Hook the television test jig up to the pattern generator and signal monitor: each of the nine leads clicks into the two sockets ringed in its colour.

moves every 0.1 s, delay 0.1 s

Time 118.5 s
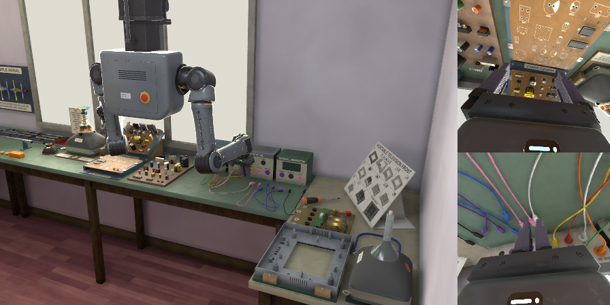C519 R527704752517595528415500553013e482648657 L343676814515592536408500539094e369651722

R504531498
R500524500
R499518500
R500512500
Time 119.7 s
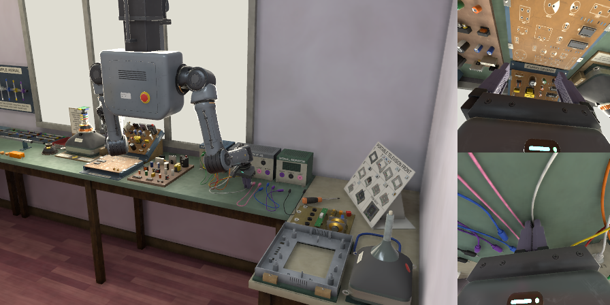C519 R528718752516595525415500553003e491647656 L343676814515592536408500539094e369651722

hold
hold
hold
R494497498
R488494497
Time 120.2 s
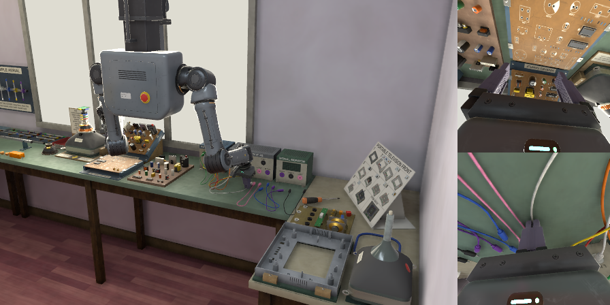C519 R528718752516595525415500553002e491647656 L343676814515592536408500539094e369651722

R484496495
R484499495
R485500495
R488500496500500500511
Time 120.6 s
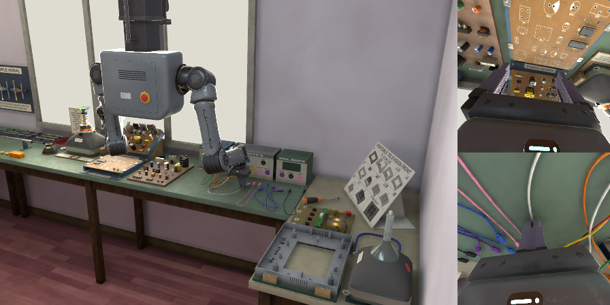C519 R521717749516595525415500553002e489646652 L343676814515592536408500539094e369651722

R493500498
R498500500
hold
hold
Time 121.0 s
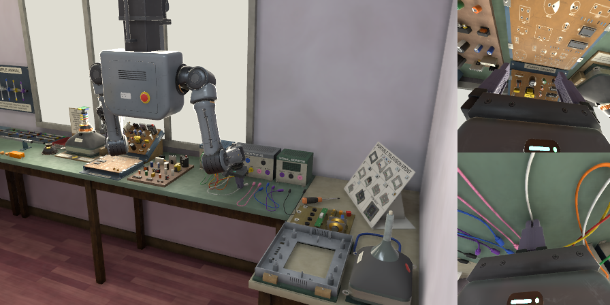C519 R518717749516595525415500553004e489645650 L343676814515592536408500539094e369651722

hold
hold
hold
hold
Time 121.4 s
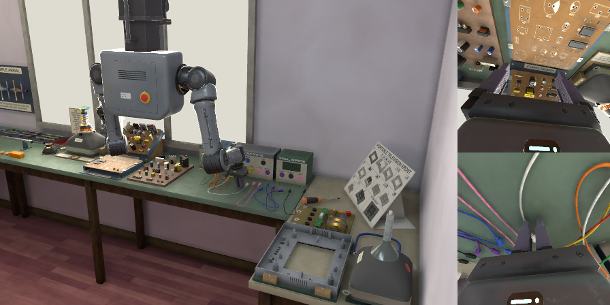C519 R518717749516595525415500553013e489645650 L343676814515592536408500539094e369651722

R499488498500500500508
R498475496
R498466496
R499464497
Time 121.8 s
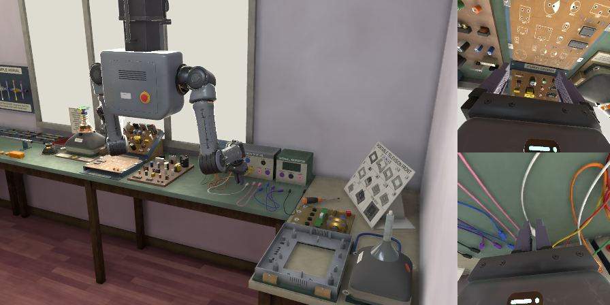C519 R518709747516595525415500553020e486645650 L343676814515592536408500539094e369651722

R505471505503499498500
R512482514505497497500
R516491517505496497500
R513497516505497497500e523499500
